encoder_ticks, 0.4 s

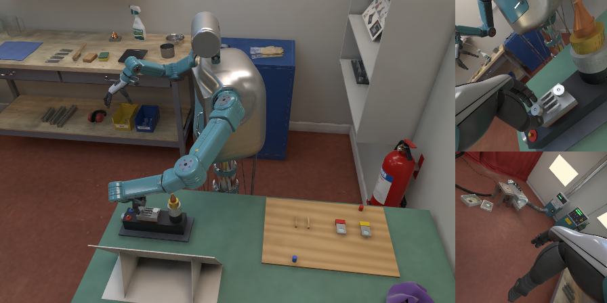R joints 29 47 -16 118 40 -90 30, 472 -314 249, 0 0 -100, 100 0 0, 96, tips 15 -12 123, 21 106 124, 4 106 125. L joints 67 50 -83 69 117 -78 -102, 438 304 120, 0 1 -100, 37 93 1, 30, tips 15 -23 125, 24 -69 126, 6 -68 125. Torso joints 449. Base. Camera 338 1417 1283, -19 -75 -64, -97 25 -1
2377,2581,1871,3394,2504,1027,2395,96,15,-12,123,21,106,124,4,106,125,2814,2618,1108,2828,3377,1158,887,30,15,-23,125,24,-69,126,6,-68,125,449,0,0,2048

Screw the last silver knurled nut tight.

2378,2581,1870,3392,2503,1028,2394,96,15,-12,123,21,106,124,4,106,125,2777,2730,1099,2985,3372,1410,1173,27,15,-26,125,24,-68,126,6,-68,125,450,0,0,2048
